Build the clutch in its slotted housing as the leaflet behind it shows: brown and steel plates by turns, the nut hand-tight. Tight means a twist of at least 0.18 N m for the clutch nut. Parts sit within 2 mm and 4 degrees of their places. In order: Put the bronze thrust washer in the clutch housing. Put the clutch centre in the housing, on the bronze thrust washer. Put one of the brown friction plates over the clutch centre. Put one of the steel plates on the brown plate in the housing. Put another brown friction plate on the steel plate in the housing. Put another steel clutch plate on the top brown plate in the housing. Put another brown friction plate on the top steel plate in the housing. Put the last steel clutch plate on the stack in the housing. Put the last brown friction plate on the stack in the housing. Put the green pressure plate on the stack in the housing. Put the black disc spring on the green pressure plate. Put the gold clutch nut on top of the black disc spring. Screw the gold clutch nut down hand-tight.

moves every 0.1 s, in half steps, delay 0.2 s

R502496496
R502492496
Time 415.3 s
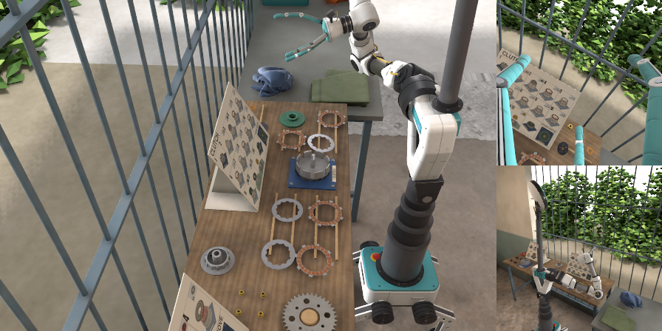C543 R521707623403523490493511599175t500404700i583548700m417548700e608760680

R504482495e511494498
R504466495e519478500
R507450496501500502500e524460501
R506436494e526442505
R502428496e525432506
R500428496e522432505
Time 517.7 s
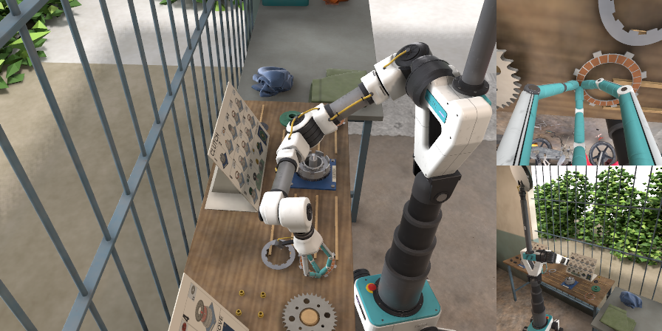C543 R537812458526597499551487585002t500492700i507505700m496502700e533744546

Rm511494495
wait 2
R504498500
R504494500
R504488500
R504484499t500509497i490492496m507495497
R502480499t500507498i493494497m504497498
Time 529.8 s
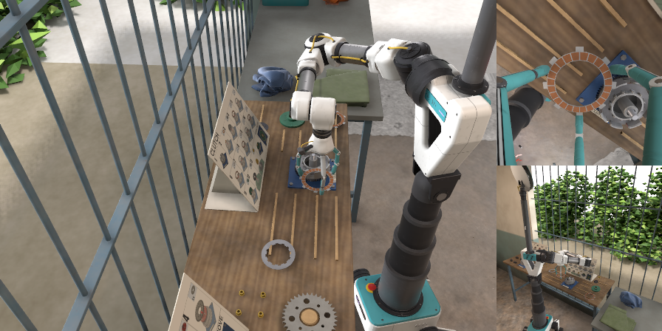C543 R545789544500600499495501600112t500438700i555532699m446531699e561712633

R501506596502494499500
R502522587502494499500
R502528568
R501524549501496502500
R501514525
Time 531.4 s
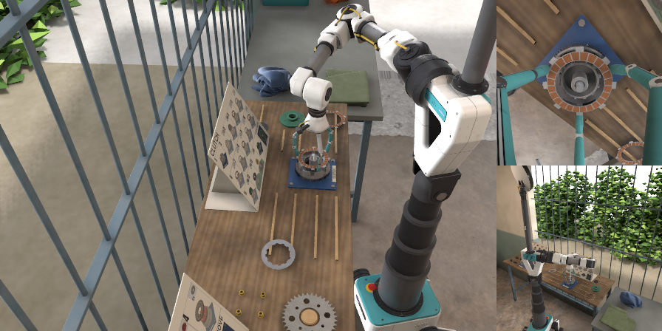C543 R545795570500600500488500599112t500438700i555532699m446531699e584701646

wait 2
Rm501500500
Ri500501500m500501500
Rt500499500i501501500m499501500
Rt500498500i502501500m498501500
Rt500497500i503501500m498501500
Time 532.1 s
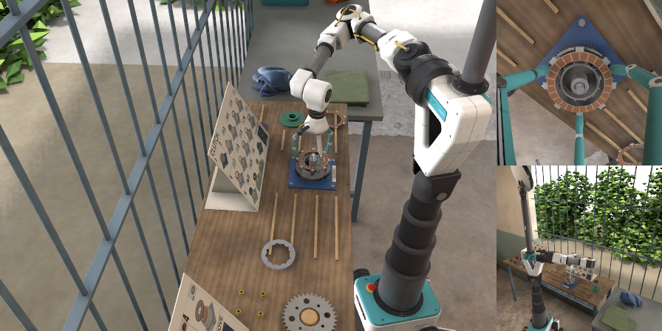C543 R545796570500600500488500599113t500438700i555532699m445532699e584702646

Rt500496500i504502500m497501500
Rt500492500i507504500m494503500
Rt500492500i505503500
Rt500496500i502501500m497502500
hold
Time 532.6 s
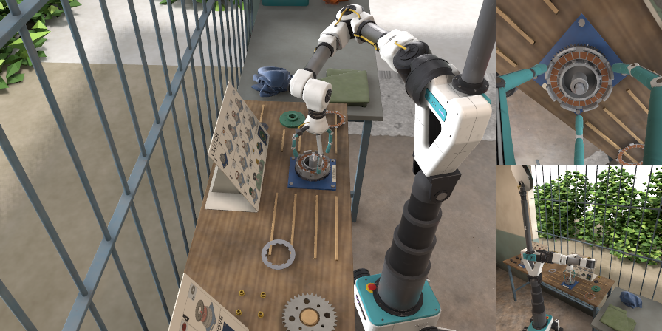C543 R545796570500600500488500599128t500429700i561535699m440535699e584702646

Rt500502500
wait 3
R502488495
R498478488
R488472468502504499500
R477474443504508499500i499499500m501499500
R461482412506512500500t500501500m501500500e397550447
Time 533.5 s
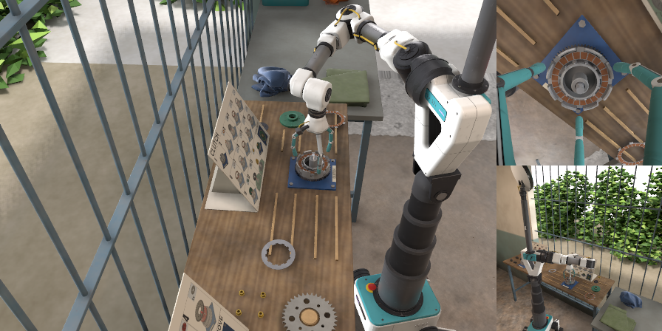C543 R544794569500600500488500599128t500430700i561535699m439535699e582702646

R449492387508514499500i498499500m501499500e369562423
R442500372509516501500t500504500i493496501m507496501e358564399
R441502364509518501500t500501500i499499500m501499500
R440504362509518501500
R440504362509518501500t500500499i502501500m498501500
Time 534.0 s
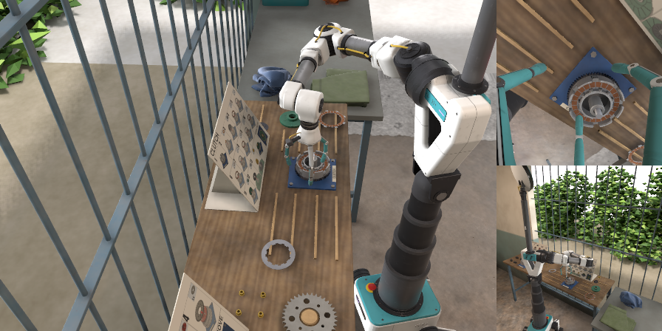C543 R534793548501600505498495600119t500433700i557532700m444532700e557714629

R439504365509518501500t500501500
R439504365509518501500i499500500m501500500
R441504364507518502500
R442504366507518502500
R445502375507516502500t500501500
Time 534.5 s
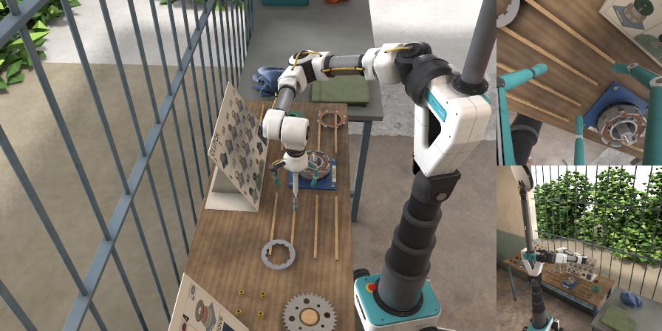C543 R522794522503599511510489599121t500433700i558533699m442534699e535723600

R451502390507514502500
R464502415505510502500
R476500443503508501500
R488498468
hold
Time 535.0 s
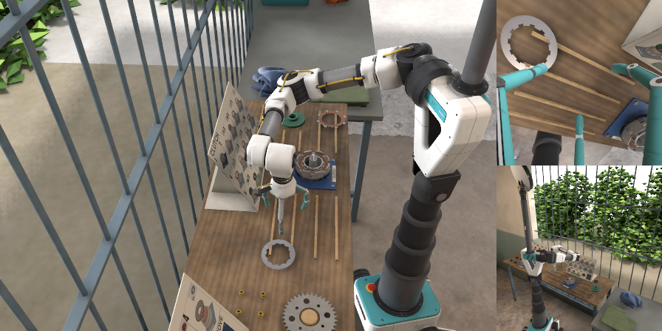C543 R512795501504599515520484597120t500434700i558533699m442533699e527725577

hold
hold
hold
R504508500
R505520502
R505540507
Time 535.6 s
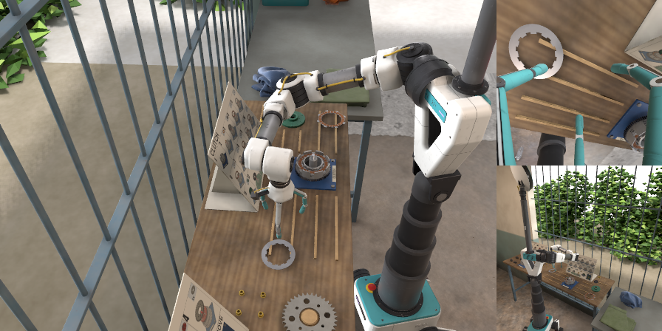C543 R511795500504599515521485597120t500434700i558533699m442533699e526725576

R505554507
R503554507
R505546507
R504534505
R503524503
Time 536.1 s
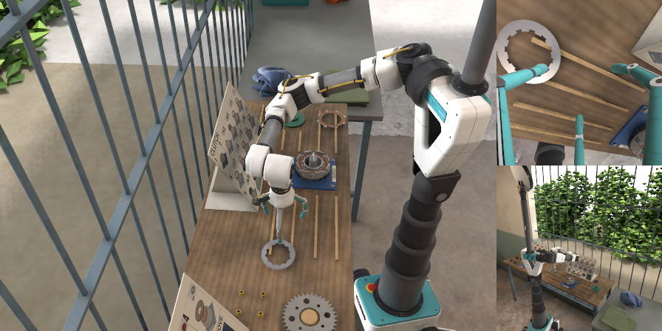C543 R512804501504599515520484597120t500434700i558533699m442533699e528729577

hold
hold
hold
hold
R501502497
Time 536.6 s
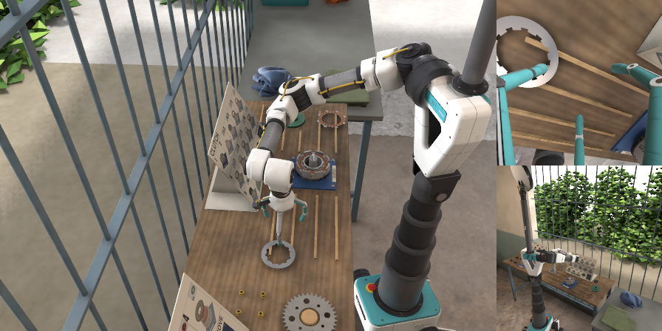C543 R512807502504599515520485597120t500434700i558533699m442533699e529730577

R502504495
R503504503
R507502512
R506500523
R508498527
R508498527
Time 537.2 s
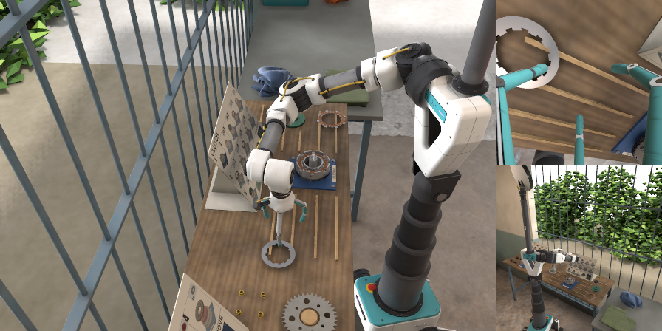C543 R512808503504599515520485597120t500433700i558533699m442533699e529730579

R508498527
R508498527
R507496525
R507496519
R505494513
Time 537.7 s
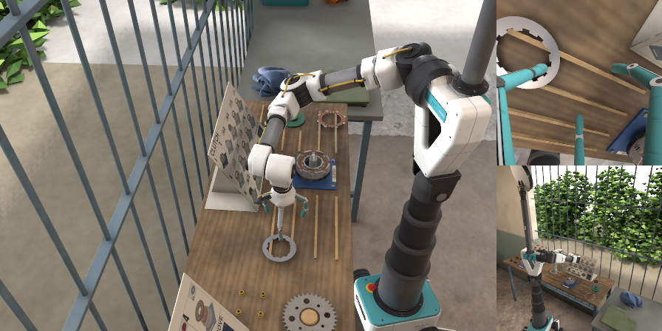C543 R513808508504599515520485597120t500433700i558533699m442533699e531730584

R503484503
R502470495
R499462479498502501500
R494464460494502502500
R488470432489504504500
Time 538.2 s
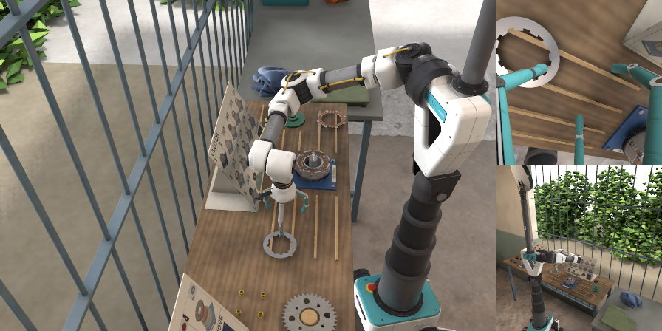C543 R514806510504599515520485597120t500434700i558533699m442533699e530728585

R484476410482506504500
R482480400481506505500
R482484404482506504500
R487488424487504505500
R491490446491504503500
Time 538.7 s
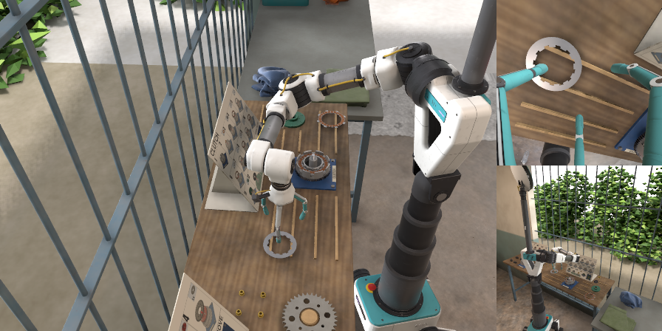C543 R510801495502600506524494597120t500434700i558533699m442533699e528728577

R495494470
R499496485496502501500
hold
hold
hold
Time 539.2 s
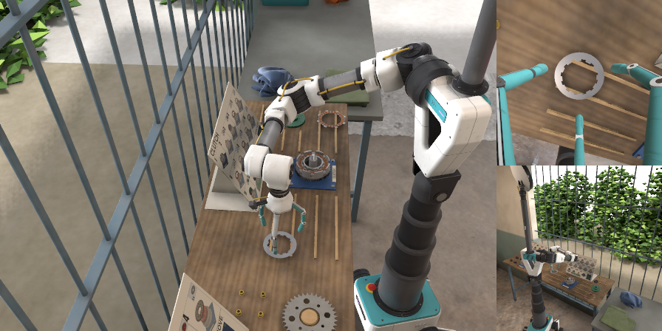C543 R508800486500600500526500597120t500434700i558533699m442533699e527729573

hold
hold
hold
R503498501
hold
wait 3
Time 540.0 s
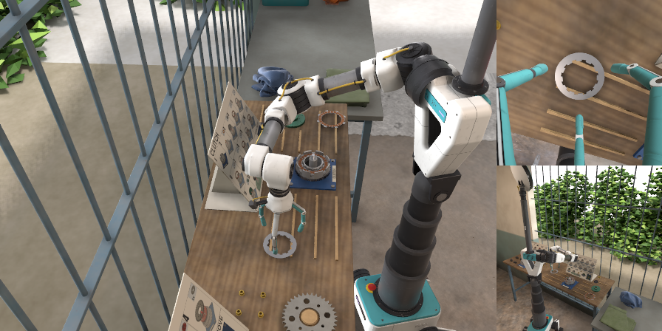C543 R508800486500600500526500597120t500434700i558533699m442533699e527729573

R503508497
R503520497
R504542499
R502556499
R502556499
R502546499
R501532497
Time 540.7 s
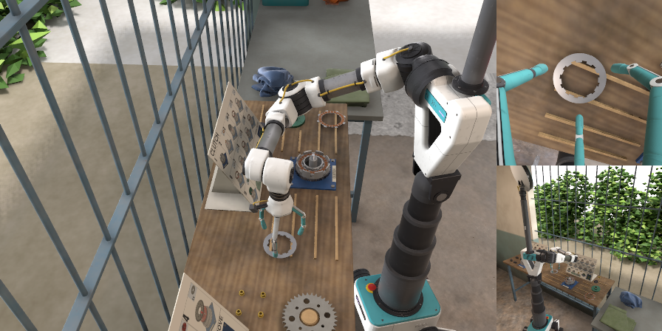C543 R508806486500600500526500596120t500434700i558533699m442533699e529732573

R504524499
hold
hold
hold
Rt500502500i497498500m503498500
